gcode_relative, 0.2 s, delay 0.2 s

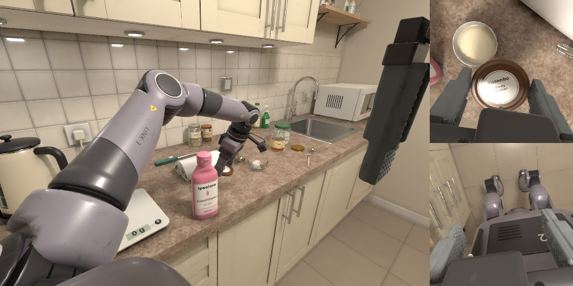R 274 52 1272, 0 0 -100, 0 -100 0, 94. L 488 538 1007, -16 29 -94, 91 42 -2, 71. Camera 113 75 1333, 55 75 -37, 81 -59 0

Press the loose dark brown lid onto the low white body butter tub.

T2 G91 G1 X-16.3 Y3.2 Z0.9 A1.6 B0.3 C7.2 S61.0
